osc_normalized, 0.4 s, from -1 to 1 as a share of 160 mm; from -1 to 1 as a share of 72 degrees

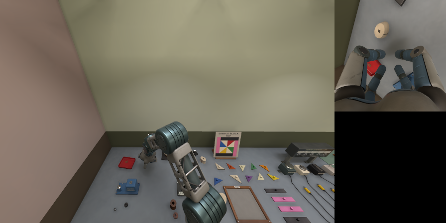R 547 398 119, 28 23 -93, -96 6 -27, 38, tips 0 -29 157, 28 0 157, 0 29 158, -29 0 157. Base. Camera 29 176 868, 85 11 -51, 13 -99 0

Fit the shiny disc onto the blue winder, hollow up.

[-0.034, -0.592, 0.066, -0.023, 0.049, -0.098, 0.52, 0.000, 0.000, 0.000, 0.000, 0.000, 0.000, 0.000, 0.000, 0.000, 0.000, 0.000, 0.000, 0.000, 0.000, 0.000]
